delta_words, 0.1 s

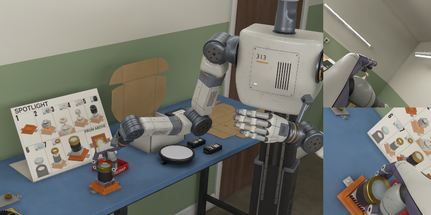R -173 967 1849, 0 100 0, -91 0 42, 49, tips 14 12 125, 23 78 125, 5 76 125, -10 42 56, -22 42 51. L 233 520 1341, -97 -10 24, 19 39 90, 96, tips 15 12 123, 21 -106 124, 4 -106 125, -13 -107 122, -28 -104 102. Base. Camera 1043, 2 35 93, 100 -4 0

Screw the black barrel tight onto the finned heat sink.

R right 1 down 2 near 3 cw 21 close 15t505540489i498477495m500479493r500500500l501499500 L left 1
